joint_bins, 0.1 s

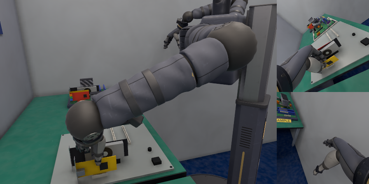R joints 3 127 1 122 101 -44 39, 460 -353 293, 0 0 -100, 100 0 0, 96, tips 15 -12 123, 21 106 124, 4 106 125, -13 107 122, -28 104 102. L joints 88 126 -112 82 144 -69 -102, 173 630 60, 11 -8 -99, -78 60 -14, 0, tips 15 -40 123, 24 -52 125, 6 -52 125, -10 -40 62, -21 -39 56. Torso joints 666. Base. Camera -202 921 388, 59 -76 -29, -80 -60 -3

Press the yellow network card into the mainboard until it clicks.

128 128 128 128 128 128 128 255 128 128 128 128 128 128 128 128 128 128 128 128 128 128 128 128 128 128 128 128 128 128 0 128 128 128 128 128 128 128 128 128 128 128 127 128 128 127 128 128 128 128
